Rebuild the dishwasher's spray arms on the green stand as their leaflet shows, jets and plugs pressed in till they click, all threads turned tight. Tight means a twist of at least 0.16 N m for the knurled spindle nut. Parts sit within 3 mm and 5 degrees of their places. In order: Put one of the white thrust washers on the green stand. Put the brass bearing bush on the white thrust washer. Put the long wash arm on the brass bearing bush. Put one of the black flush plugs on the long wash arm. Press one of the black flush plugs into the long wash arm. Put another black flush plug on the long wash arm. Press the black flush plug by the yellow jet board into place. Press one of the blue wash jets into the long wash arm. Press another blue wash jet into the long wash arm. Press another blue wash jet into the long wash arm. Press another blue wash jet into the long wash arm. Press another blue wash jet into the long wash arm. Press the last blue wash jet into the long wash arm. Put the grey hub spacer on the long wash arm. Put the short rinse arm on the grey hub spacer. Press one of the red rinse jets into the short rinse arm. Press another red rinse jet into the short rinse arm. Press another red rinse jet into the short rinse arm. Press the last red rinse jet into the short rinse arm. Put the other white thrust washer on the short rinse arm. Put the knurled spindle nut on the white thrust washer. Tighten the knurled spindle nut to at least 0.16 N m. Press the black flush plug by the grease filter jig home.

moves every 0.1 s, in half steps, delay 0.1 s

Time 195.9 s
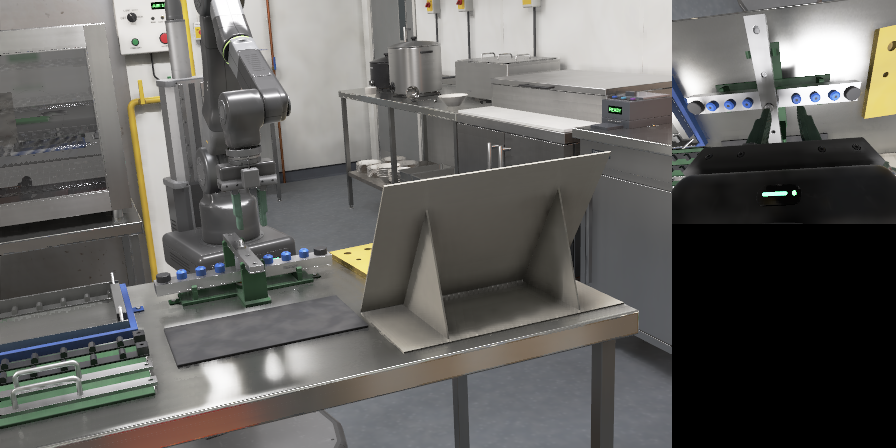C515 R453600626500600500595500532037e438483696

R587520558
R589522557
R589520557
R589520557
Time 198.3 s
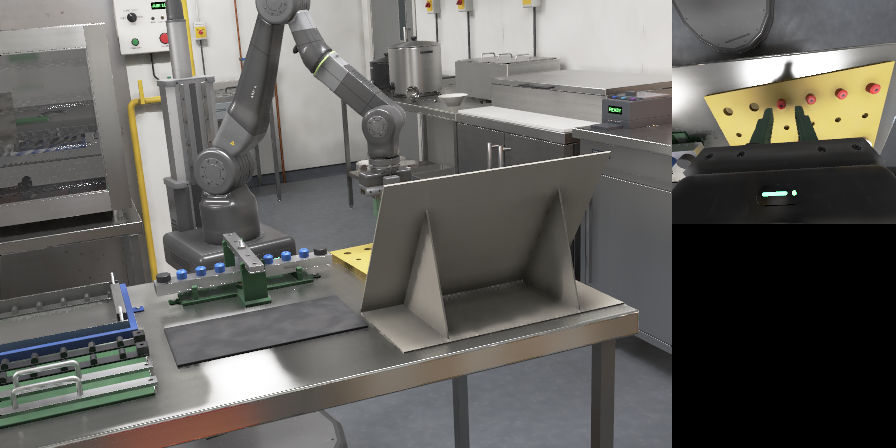C515 R522618669500600500595500532031e472491706

hold
hold
R496508501
R494518499
R492528500
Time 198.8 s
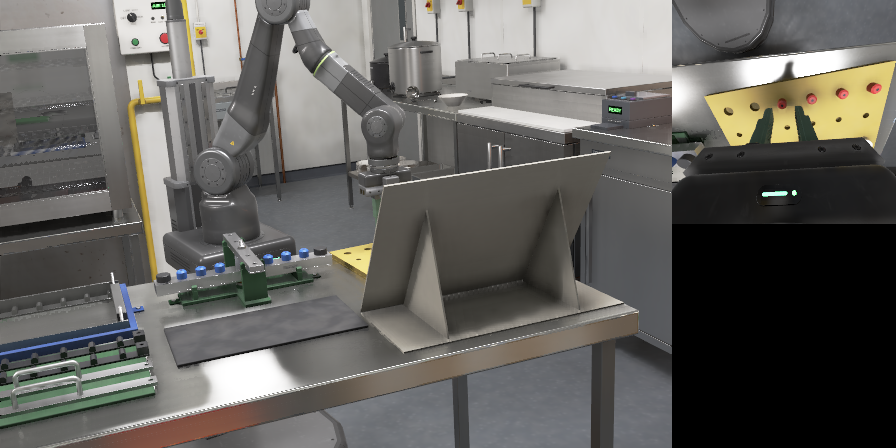C515 R522619669500600500595500532031e472491706

R494534499
R496530499
R498520500
R496510501
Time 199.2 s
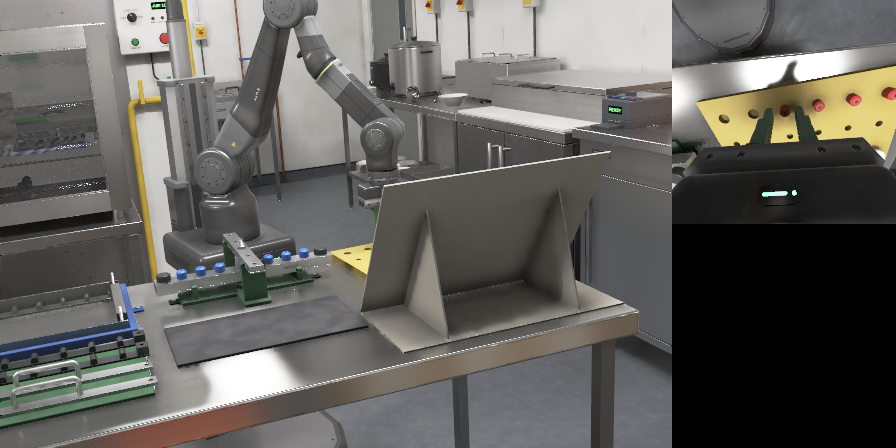C515 R521626669500600500595500532031e476494704

hold
hold
R498498500500500500469
hold
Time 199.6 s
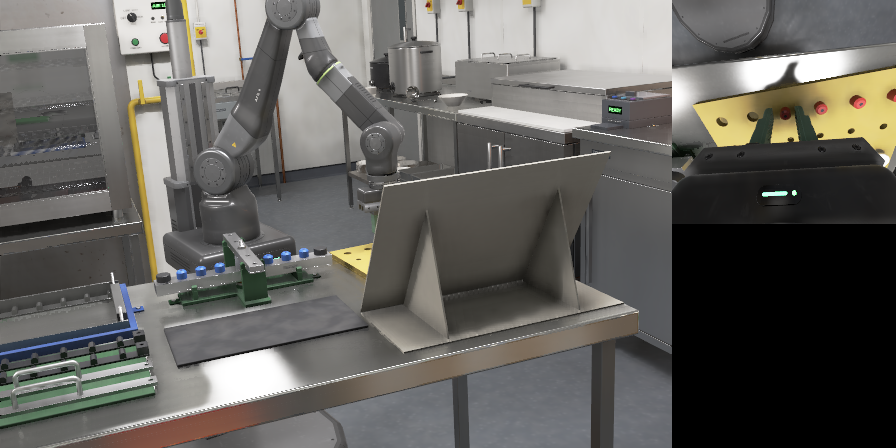C515 R521627669500600500595500532031e477494703

hold
hold
hold
hold
R498486500
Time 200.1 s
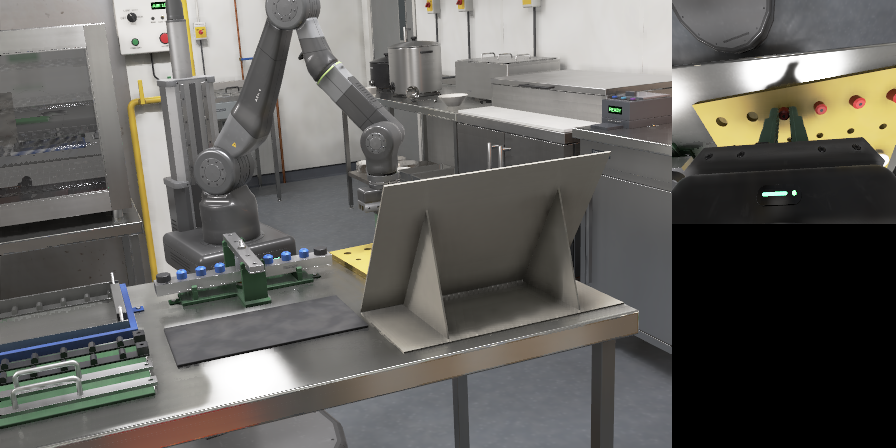C515 R521627669500600500595500532015e477494703

R496470499
R490466492
R480468480
R463468457
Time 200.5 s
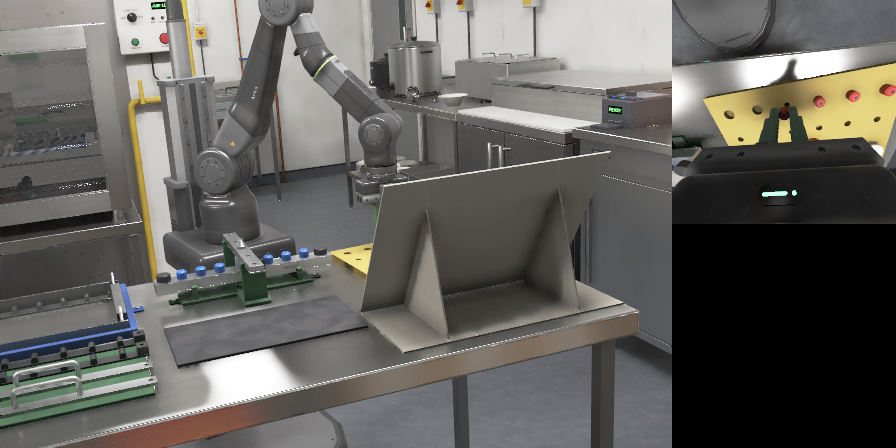C515 R519622668500600500595500532015e474492704

R444466438
R434468428
R429472425
R431474422
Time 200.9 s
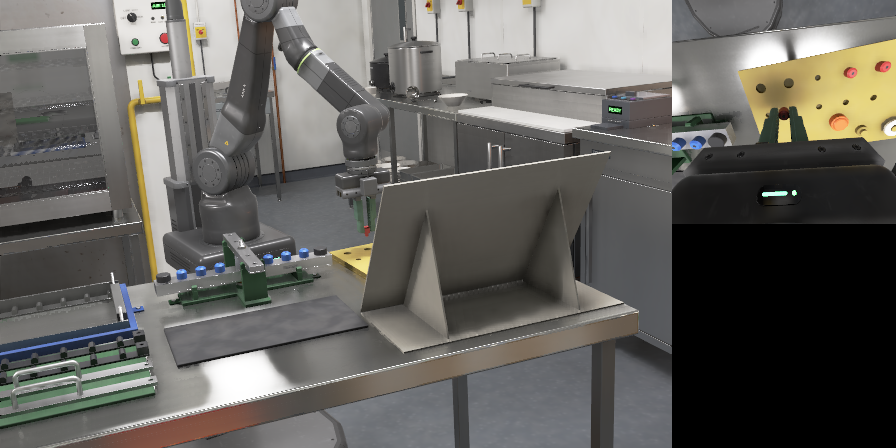C515 R507615654501600501595499532015e465489700

R431476422
R431476422
R429476423
R429476421
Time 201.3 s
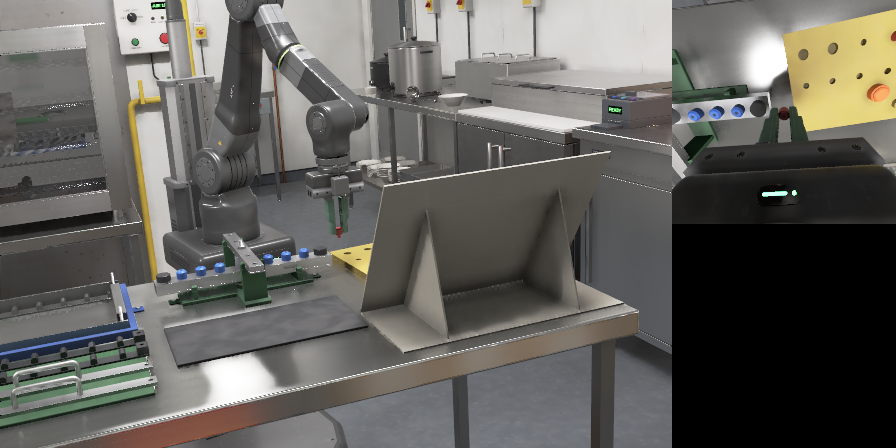C515 R492610636501600501595499532015e457488694

R431478422
R431478422
R431476422498498500500
R431478424
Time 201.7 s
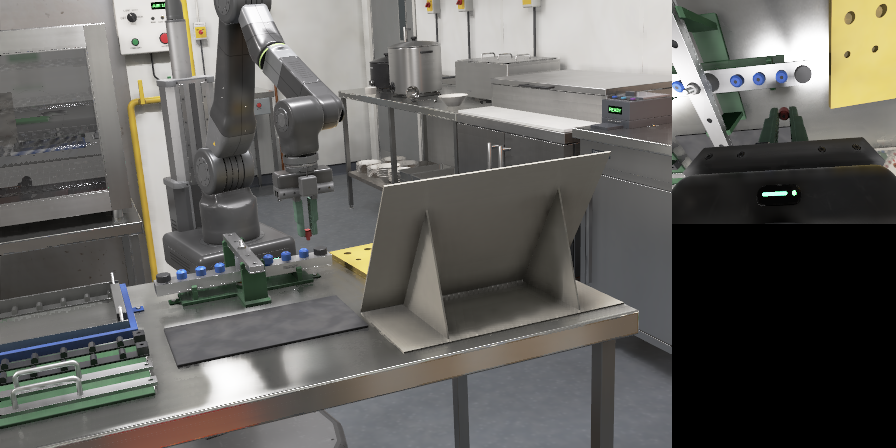C515 R477605619501600500595499532015e451488687

R434480426
R436480427
R439482433
R448490443
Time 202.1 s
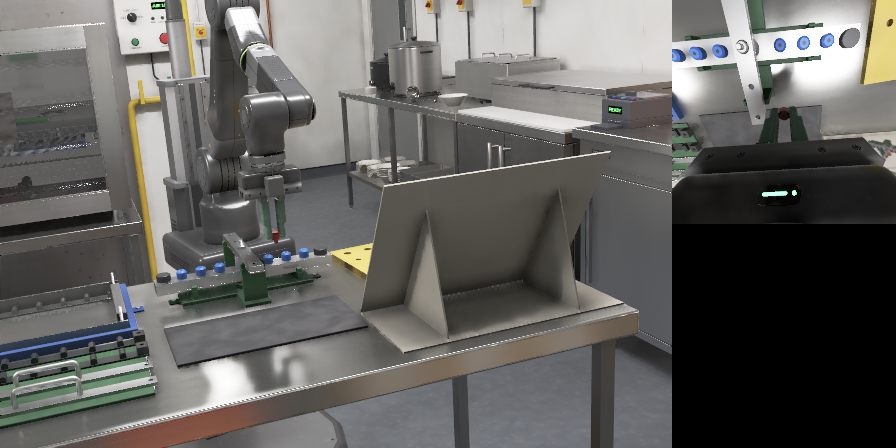C515 R463600602501600500594499533015e446490679

R458496455
R474504475
R490508490
R498506498
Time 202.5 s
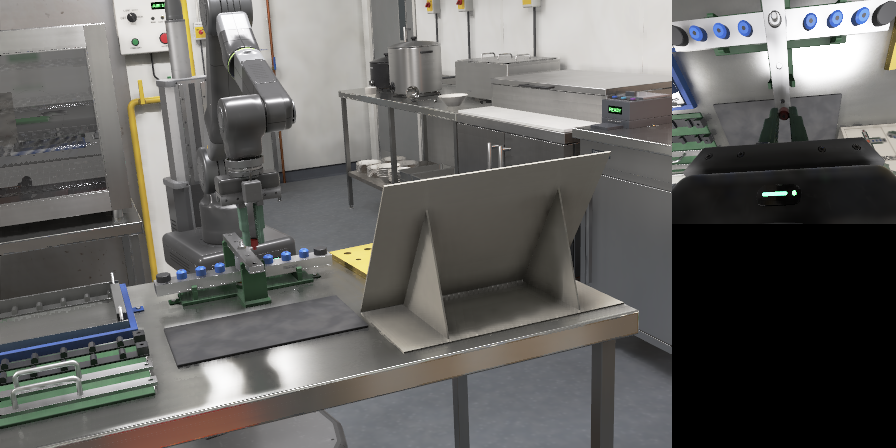C515 R455600593500600500594500533015e444493672

hold
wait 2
R500500502
hold
R503500504
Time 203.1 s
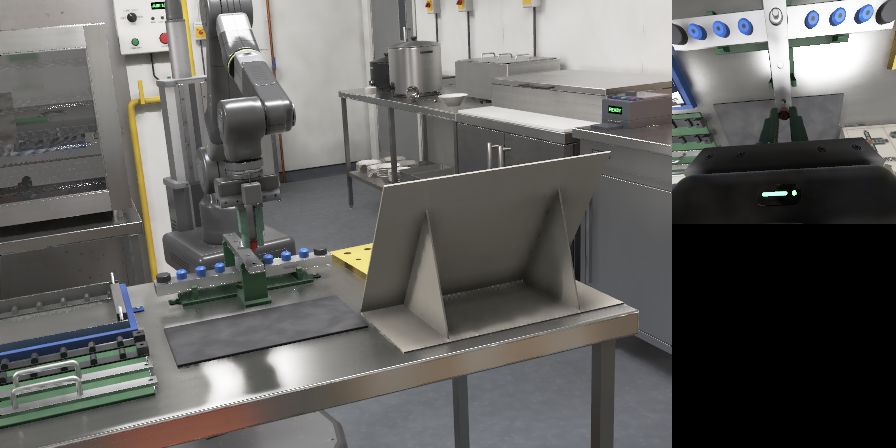C515 R455601593500600500594500533015e444494672

hold
hold
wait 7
R499498504
hold
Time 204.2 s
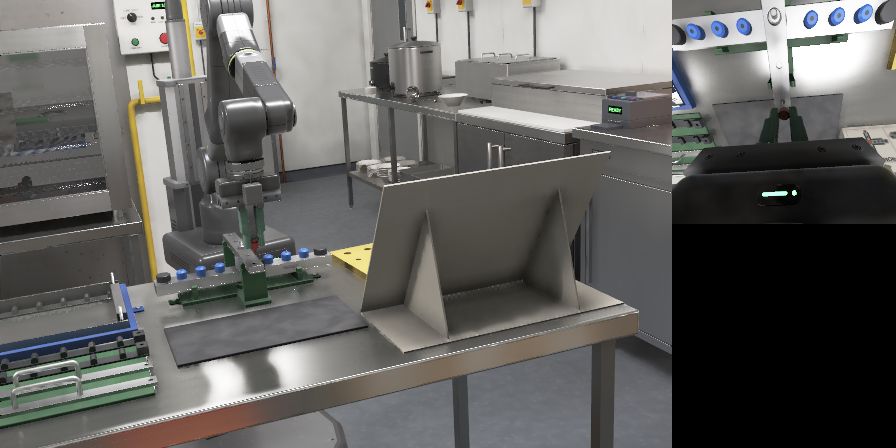C515 R455601593500600500594500533015e444494672

R500498502
hold
hold
hold
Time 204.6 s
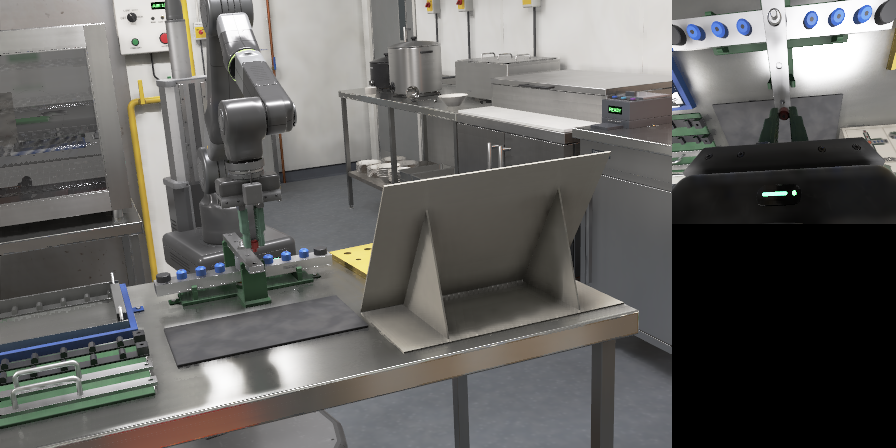C515 R455601594500600500594500533015e444494672

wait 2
R497510505505500503500
R493522506509502504500
R495526503507502503500
R496524503
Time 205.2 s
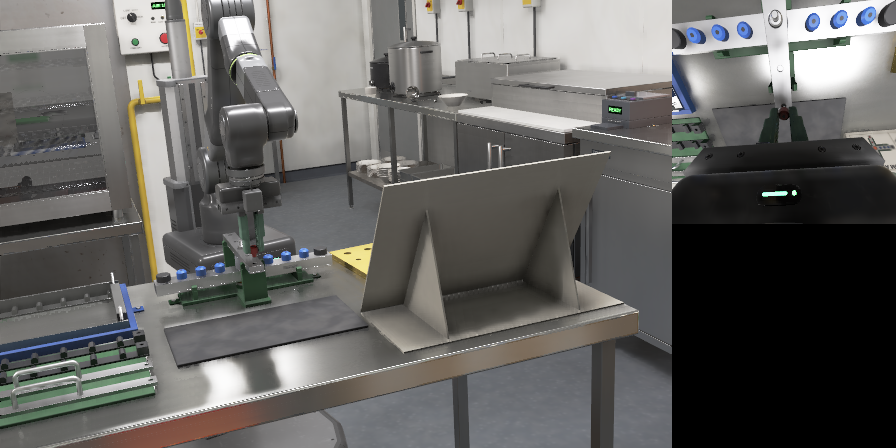C515 R454604594498600504595500532015e445495669

R499520504
R501518504
R498520502
R499522504
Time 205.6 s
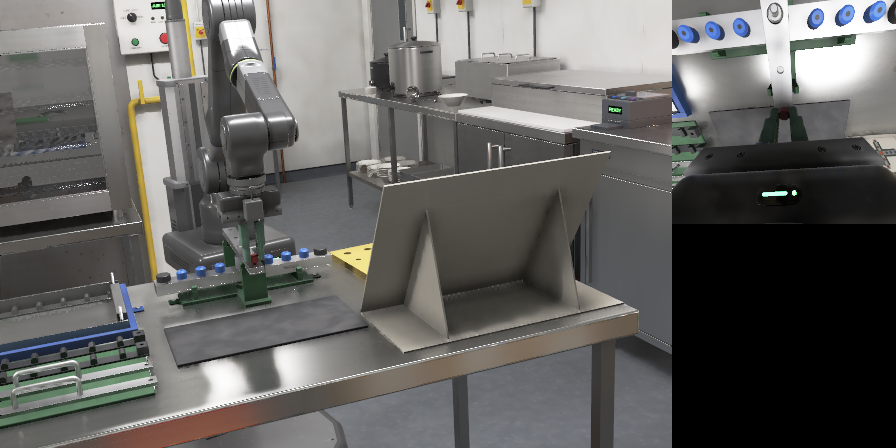C515 R454608594498600504595500532015e446496667

R499516504
hold
R498500509500500500500
R498492509498500498500
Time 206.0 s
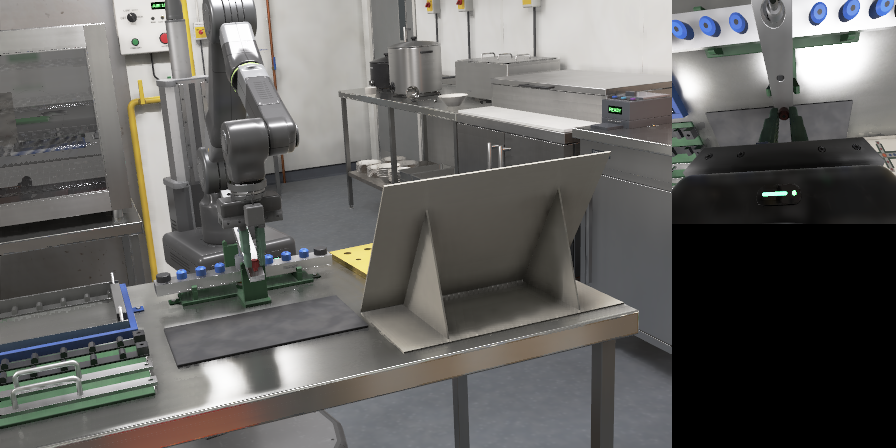C515 R455610593499600503595500532015e446497666

R498486509496500499500
R499486506496500499500
hold
R498498502
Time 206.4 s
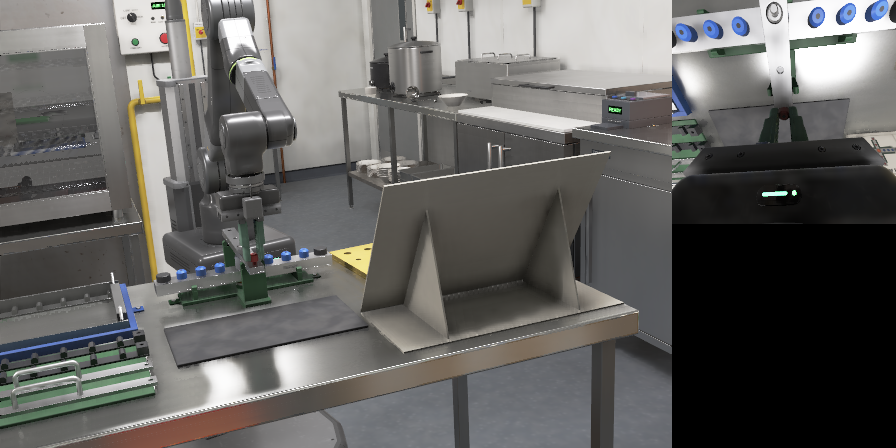C515 R454607594500600500595500532015e445495669

hold
hold
R498506502
R500510502
hold
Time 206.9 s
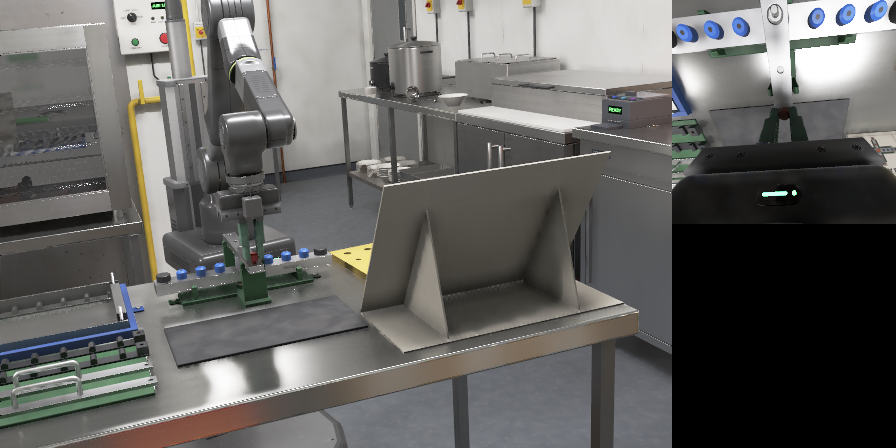C515 R454607594500600500595500532015e445495669

hold
hold
R499496504
R499486504
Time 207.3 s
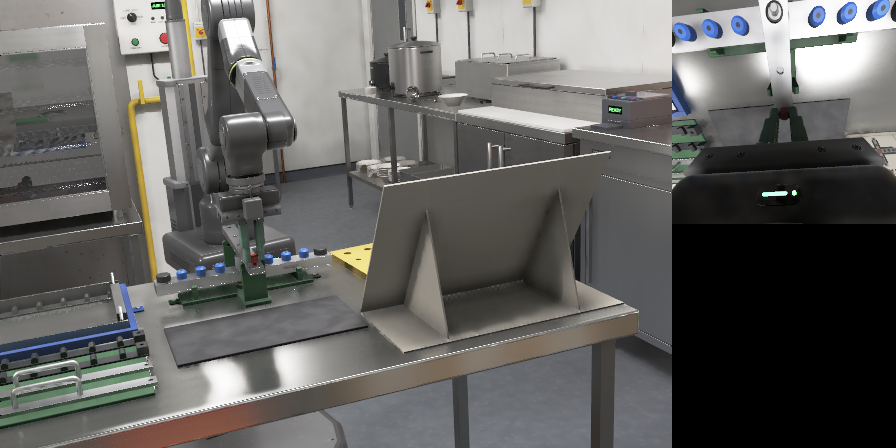C515 R454608594500600500595500532015e445496669

R498478502
R500472502
R500472502
R500476502
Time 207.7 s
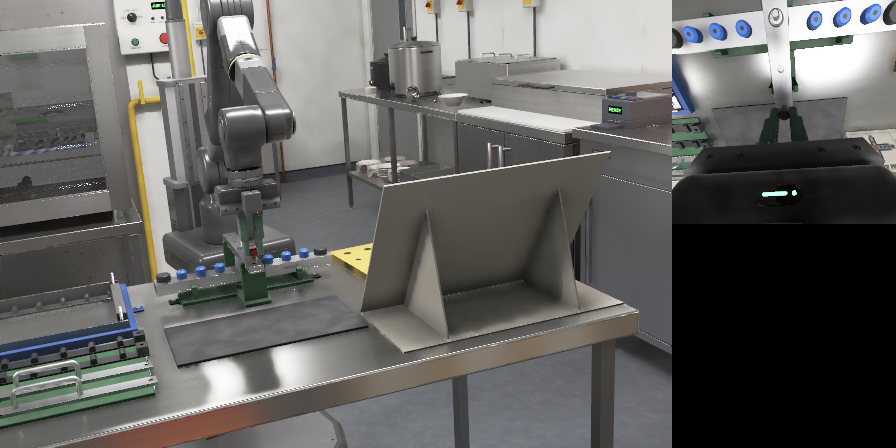C515 R454604594500600500595500532015e444494671

hold
R498496502
hold
hold
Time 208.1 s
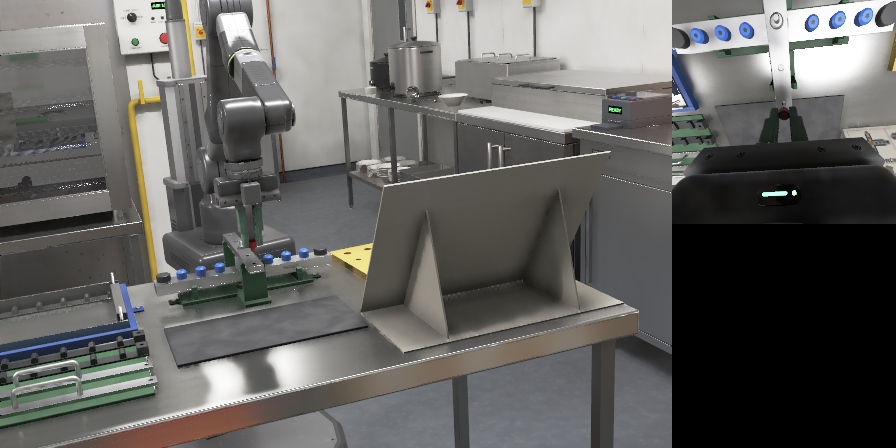C515 R454601594500600500595500532015e444493672

R500498502
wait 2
R500512502504500501500
R500524502509500502500
R500528500
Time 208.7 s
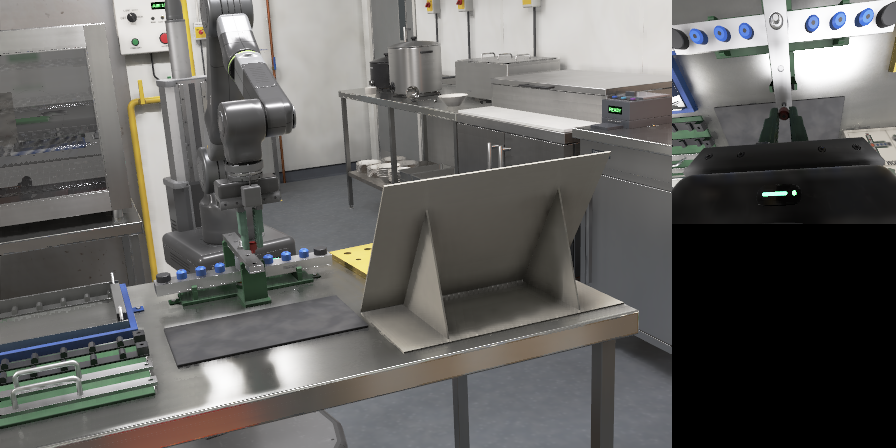C515 R454603594499600503595500532015e444494671

R500526502
R499522504
R500518502
R500522502
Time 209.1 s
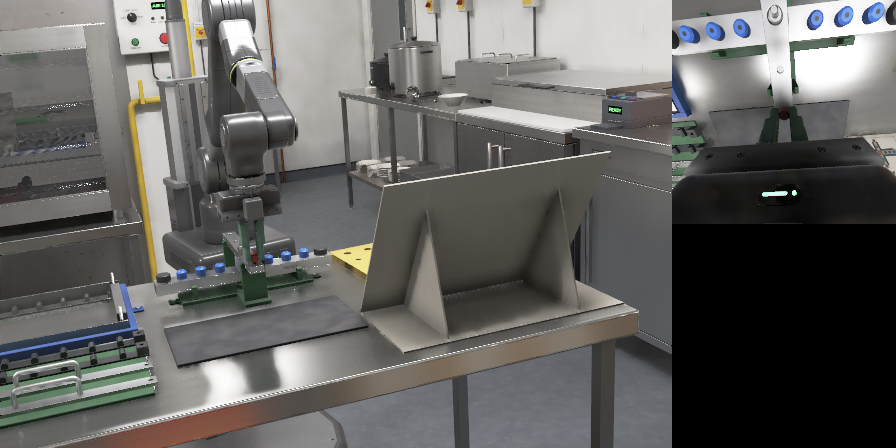C515 R454608594499600504595500532015e445496668

R499524504
R499520504
R498512502
R498506502498500498500
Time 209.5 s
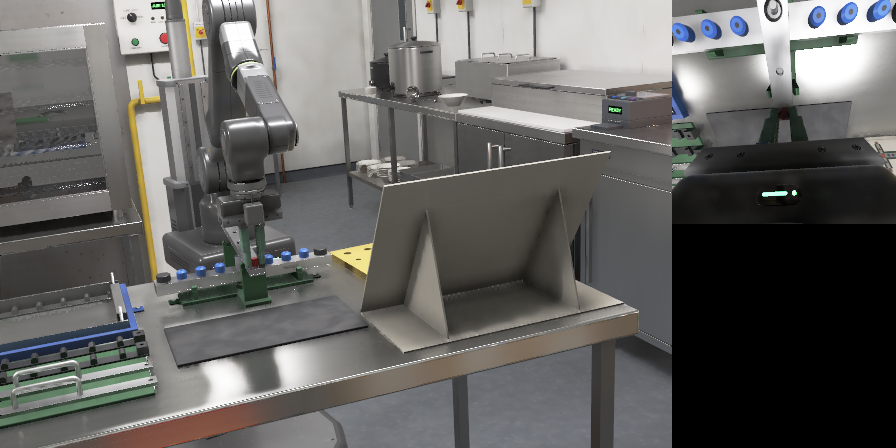C515 R454610594499600504595500532015e446497666

R499498504496500499500
R499490504494500499500
R498486502493500497500
R500490502
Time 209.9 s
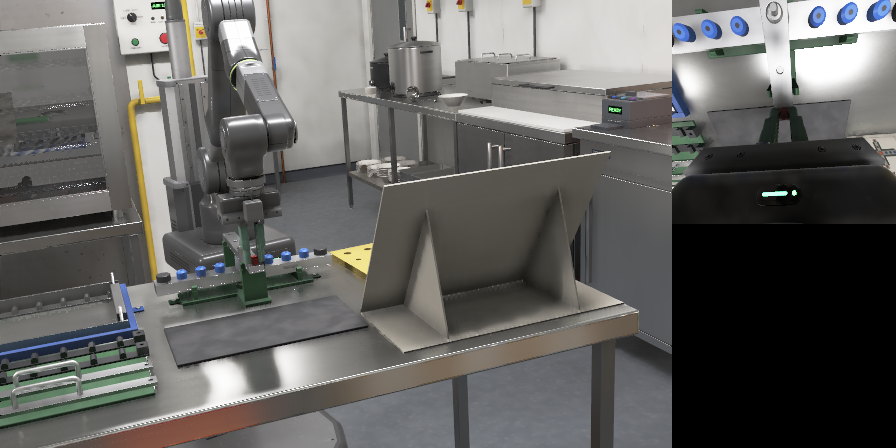C515 R454609594500600500595500532015e445496668

hold
hold
hold
R498502502
R498506502500500500510
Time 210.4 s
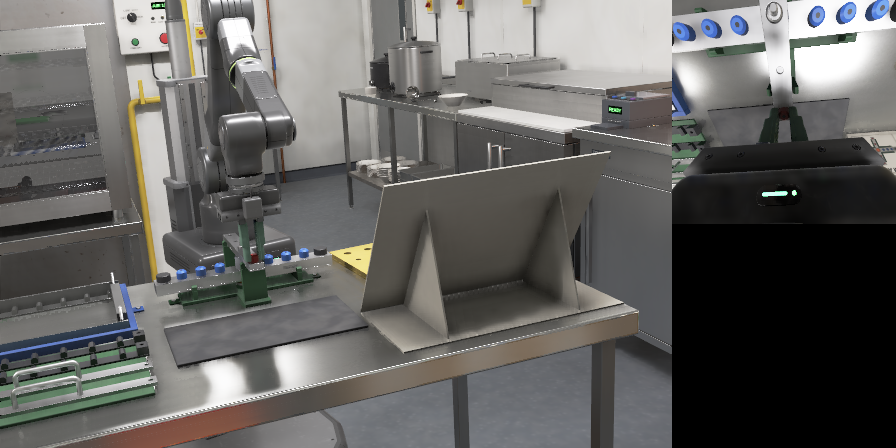C515 R454608594500600499595500532015e445495669

hold
hold
hold
R500500502
hold
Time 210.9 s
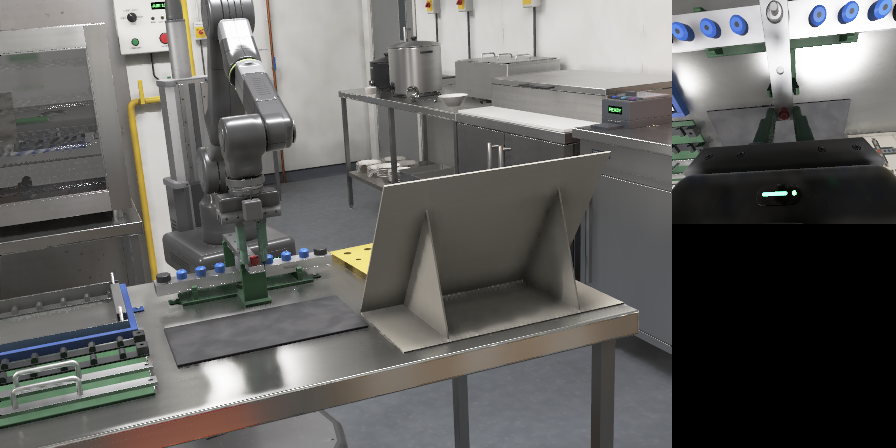C515 R454609594500600500595500532025e445495669

hold
hold
R498486502
R501474504
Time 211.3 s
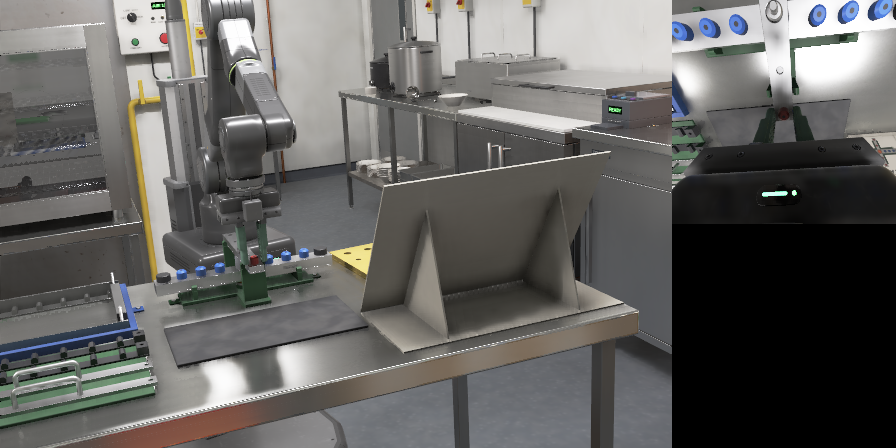C515 R454609594500600500595500532025e445496669

R509472513
R521480524
R541488543
R557496560
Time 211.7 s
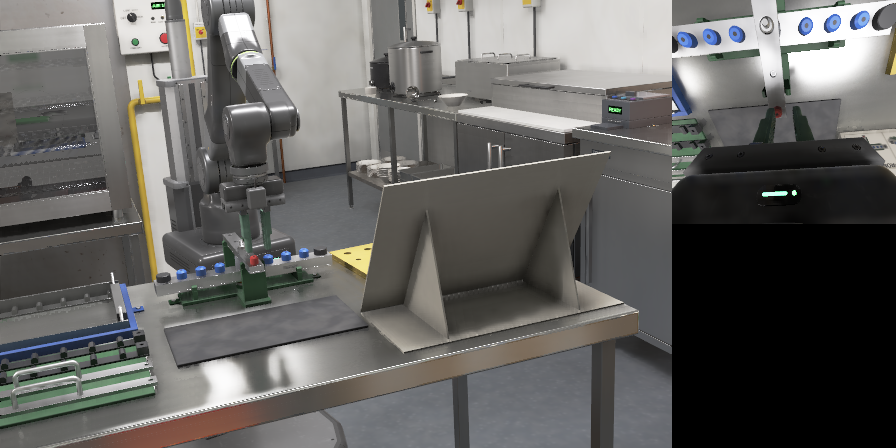C515 R458604598500600499595500532025e445493673

R567502570
R571506575500500500507
R573510575
R573512575
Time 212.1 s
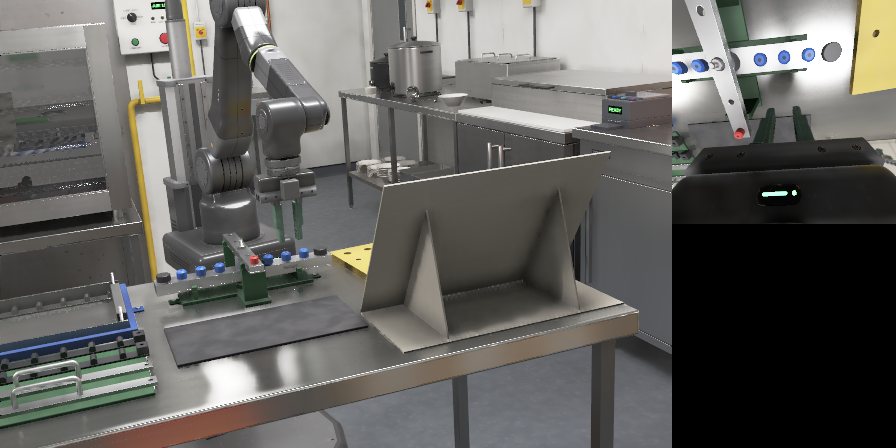C515 R473605613500600499595500532025e449490682

R571512575
R571510575
R570512573
R570512573
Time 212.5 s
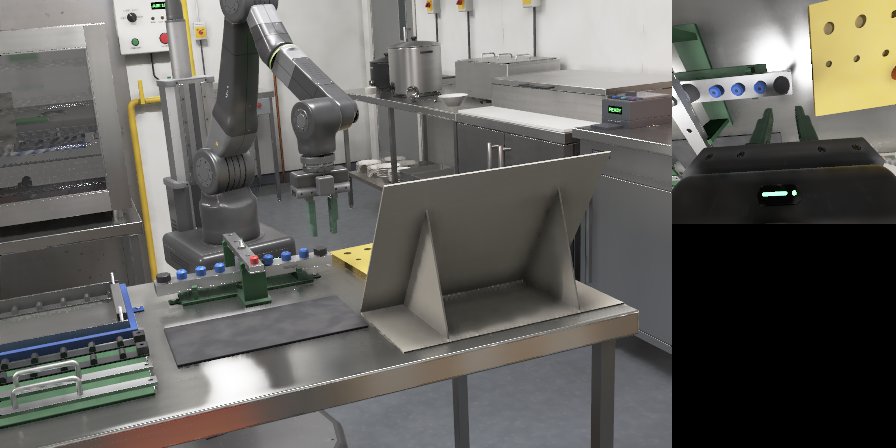C515 R489608629500600499595501532032e455488690

R571512575
R571512575
R570512573
R570512573
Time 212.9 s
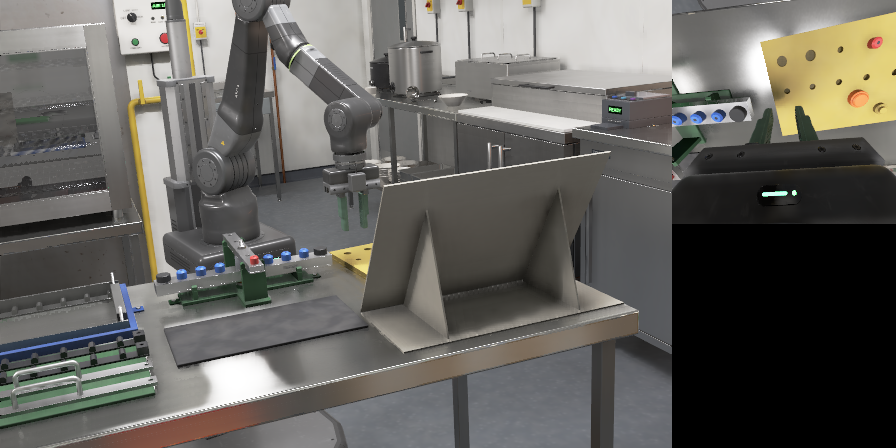C515 R505611646500600499595501532032e461488697

R570512571
R568512572
R565512568
R562514565
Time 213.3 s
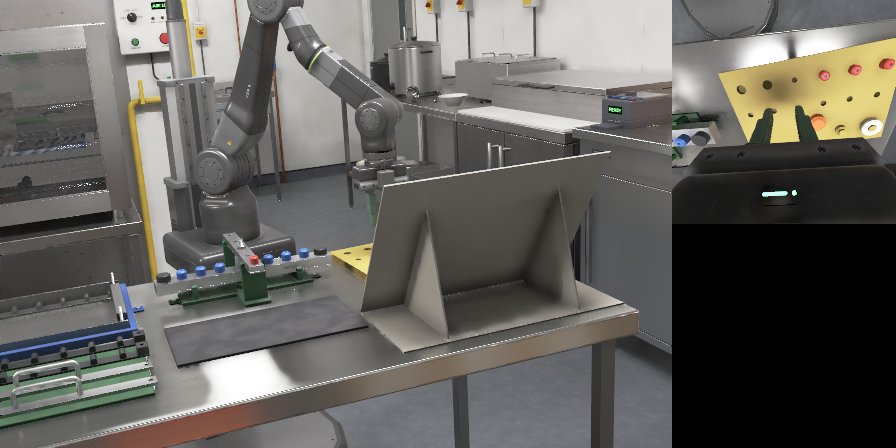C515 R520614662500600499595501532032e468490703

R555516558
R545516550
R529516531
R513514516
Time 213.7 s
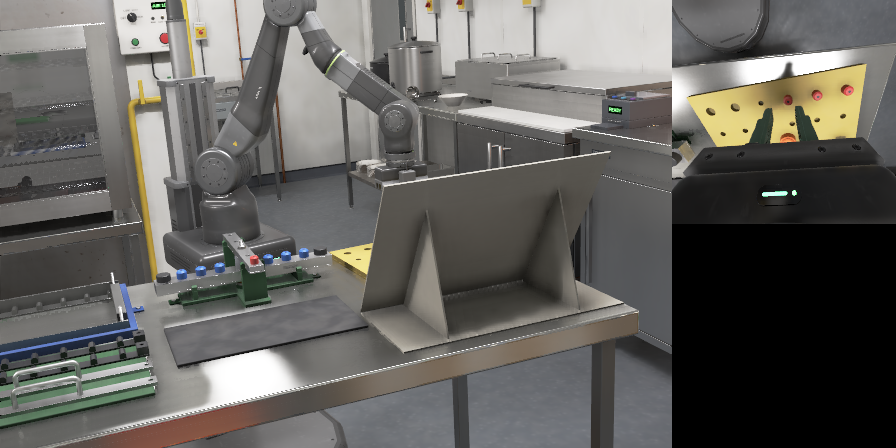C515 R532617674500600499595501532032e476492708

R503508505
hold
hold
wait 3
R495498497
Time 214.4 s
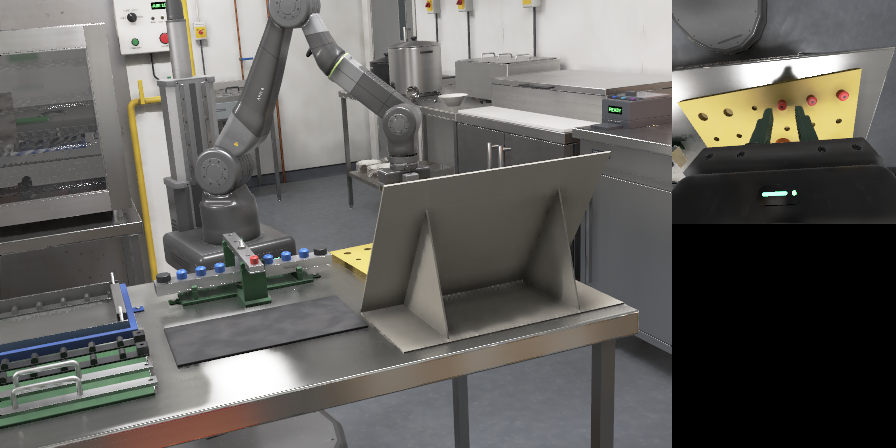C515 R533619675500600499595500532032e478493708

hold
hold
hold
R496508499
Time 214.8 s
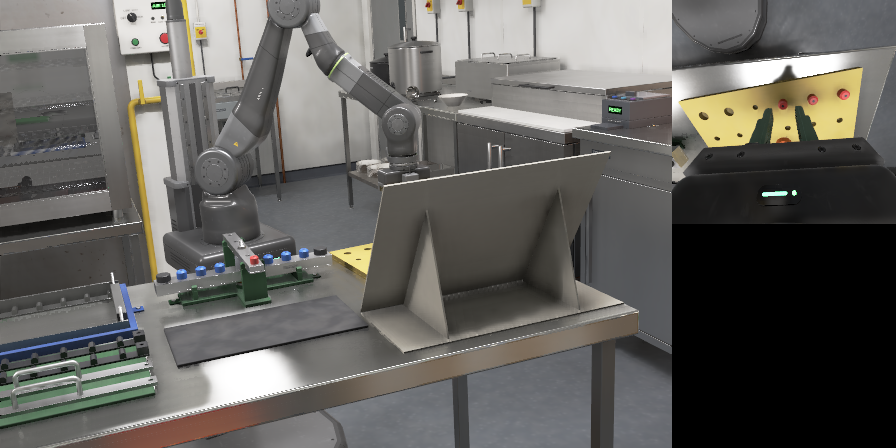C515 R533619674500600499595500532032e478493708

R494516499
R494526499502500500500
R496530499
R496528499
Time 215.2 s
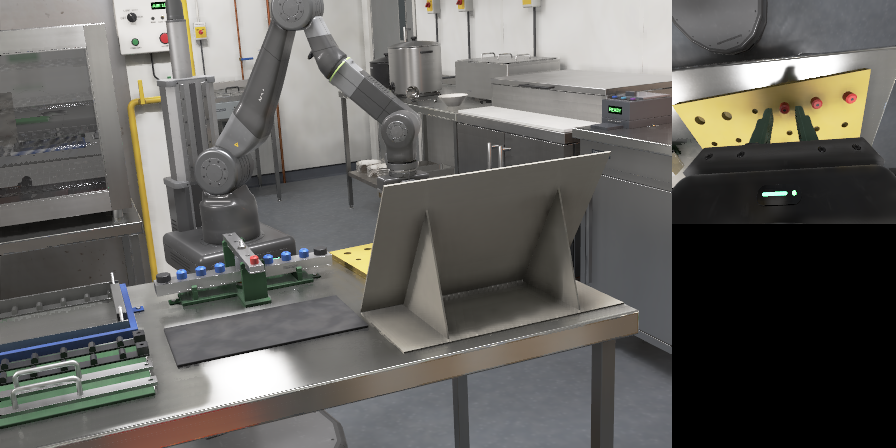C515 R532624674500600500595500532032e480495707

R498520498
R498510500
hold
hold
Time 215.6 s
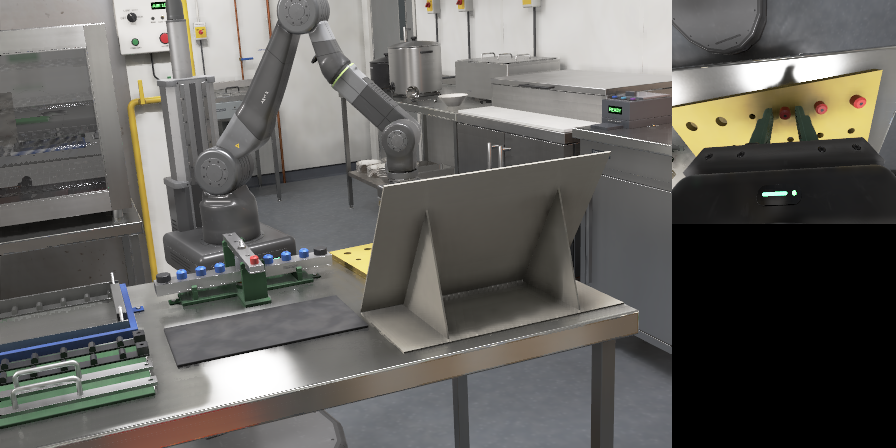C515 R532628674500600500595500532032e483497706

R498498500500500500469
hold
hold
hold
hold
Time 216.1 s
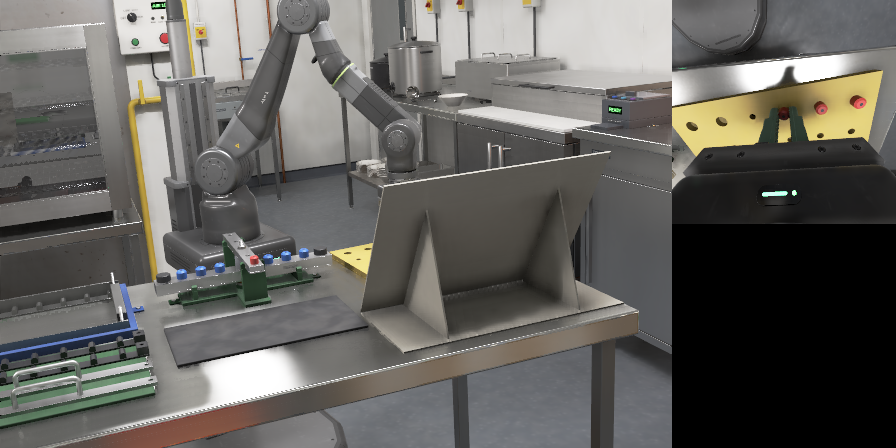C515 R532628674500600500595500532015e483497706

R496498499
hold
hold
hold
R496484501
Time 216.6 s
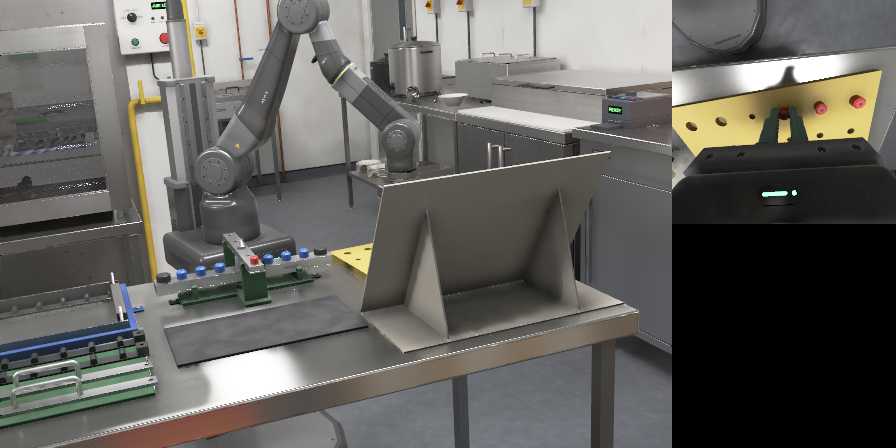C515 R532627674500600500595500532015e483497706

R496470499
R489466494
R481470486
R459470470
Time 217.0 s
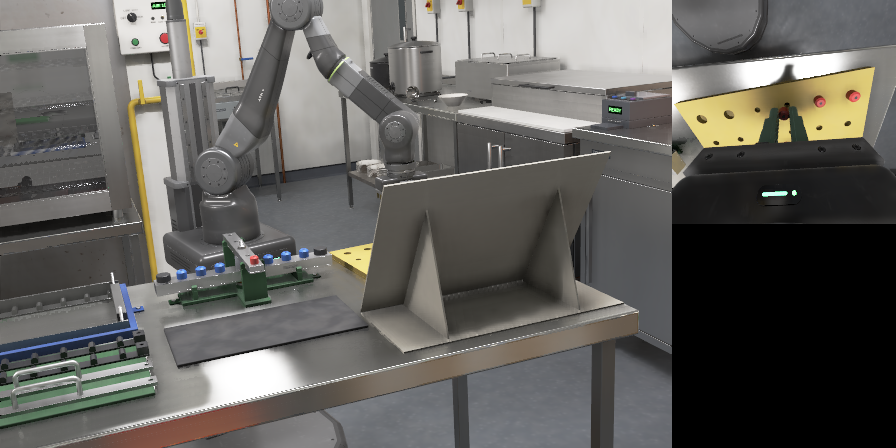C515 R531622673500600500595500532015e479495707

R439468453
R427470443
R424472440
R422476438
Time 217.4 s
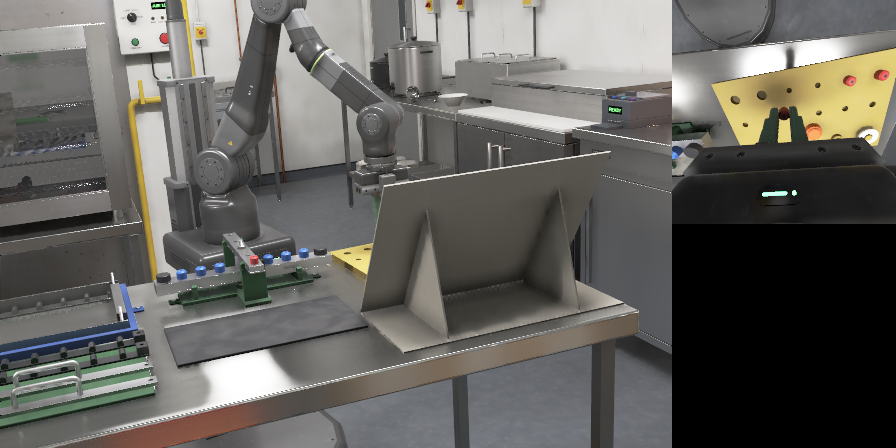C515 R518615662501600501595499532015e470490704

R420478439
R420478439
R420476439
R420478437498500502500
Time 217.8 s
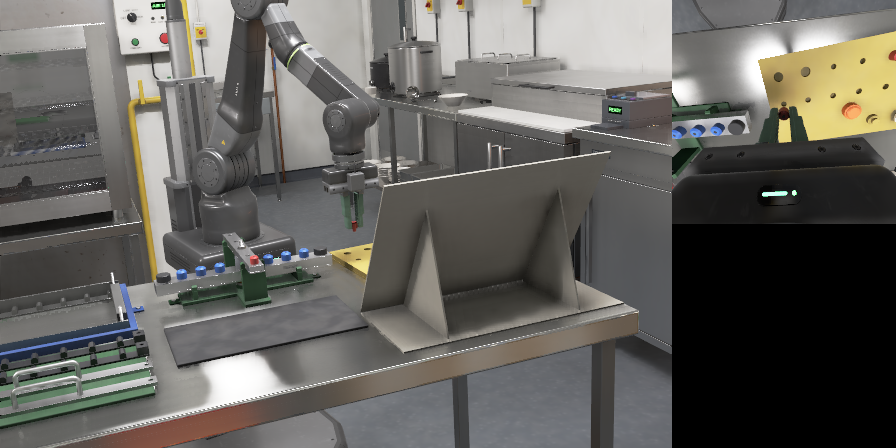C515 R500611648501600501595499532015e460487700

R422478436
R422478438
R422478438
R422478436
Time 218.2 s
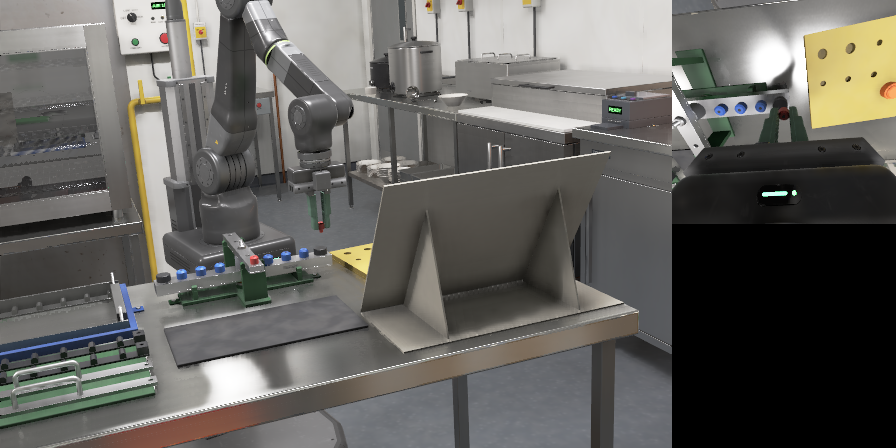C515 R483606634500600500595500532015e451486696

R422478436
R422480438
R425482442
R427482443
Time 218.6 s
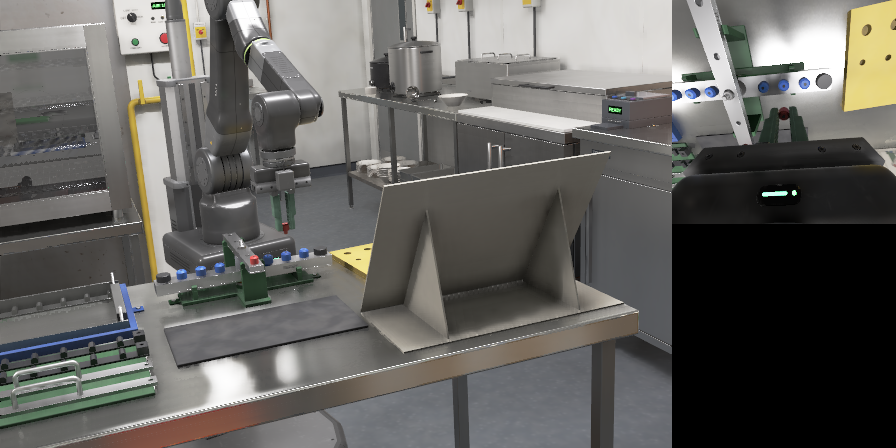C515 R466601620500600500595500532015e445486691

R432486447
R442492455
R456496466
R474504481
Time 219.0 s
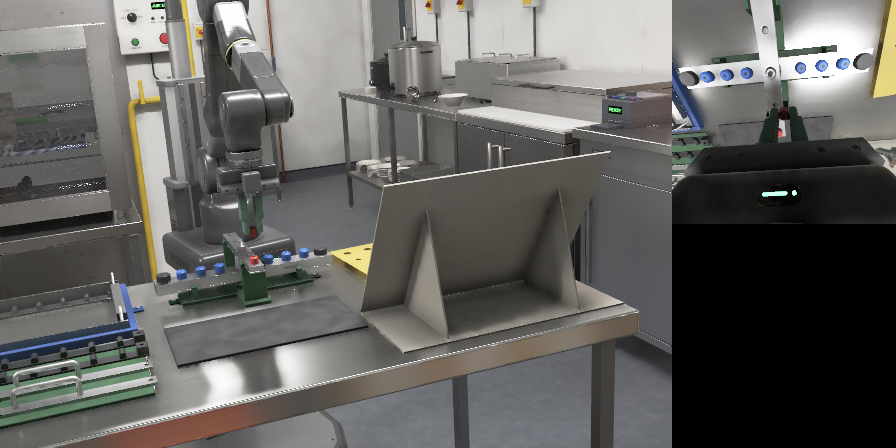C515 R452599609500600500595500532015e441487685

R489510494
R498508500
hold
hold
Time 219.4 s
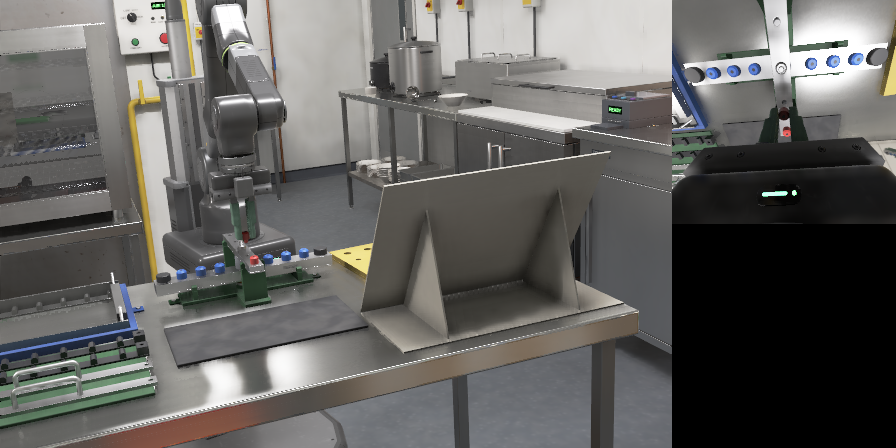C515 R450601607500600500595500532015e440488682

hold
hold
hold
R503498504
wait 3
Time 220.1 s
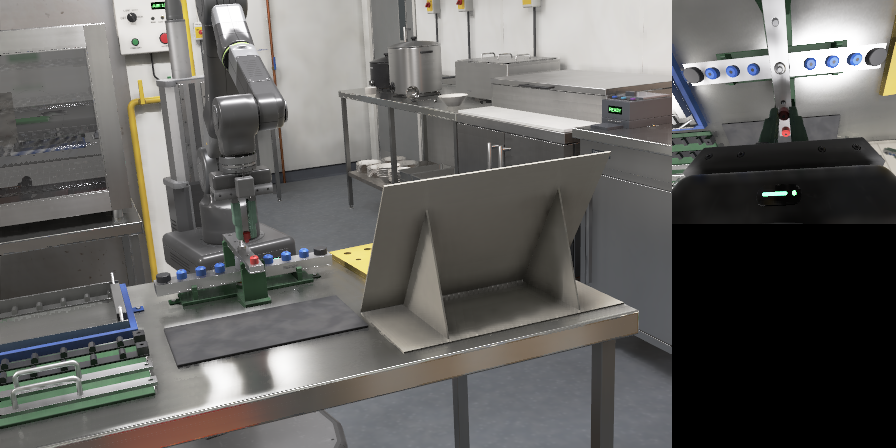C515 R450601608500600500595500532015e440488682

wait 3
R498512502
R496524503
R496528503498498498500
R498526502
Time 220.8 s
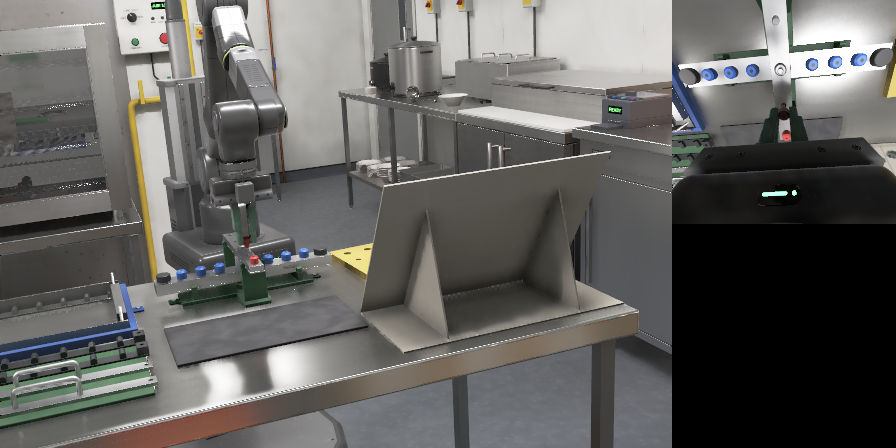C515 R450604608500600500595500532015e441489681

R498522502500500500500
R500520502
R500520502
R500522502
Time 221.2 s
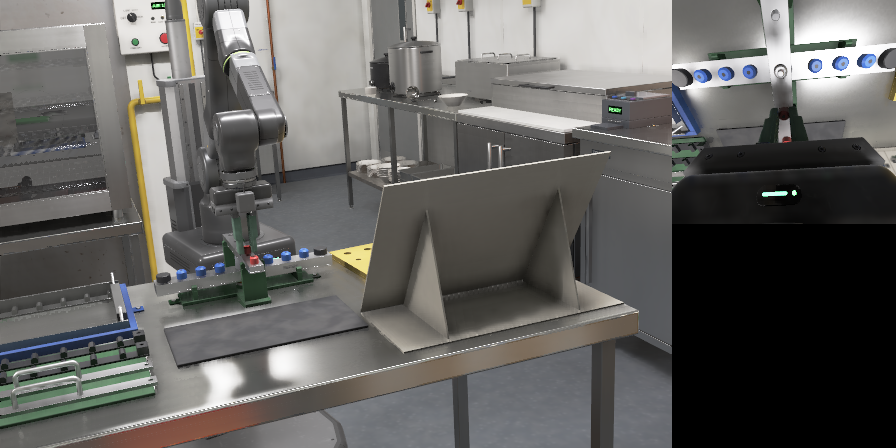C515 R450608608500600499594500533015e442490678

R498520502
R498512502
R498506502
R498500502
R498492502
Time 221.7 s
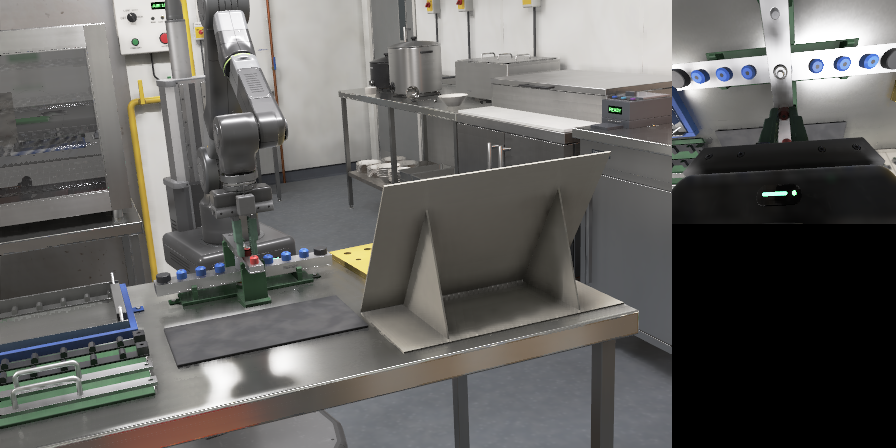C515 R450609608500600499594500533015e442490678

R498488502
R500488502
hold
hold
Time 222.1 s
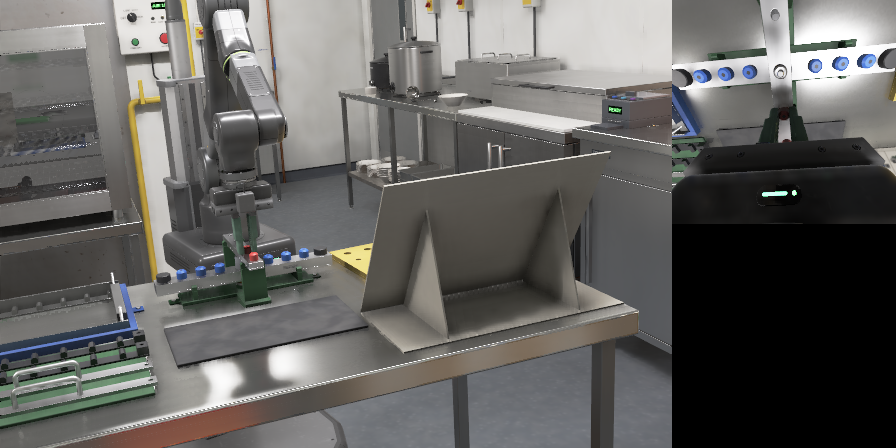C515 R450608608500600500594500533015e442490679

hold
R498502502
R498506502
R498506502
hold
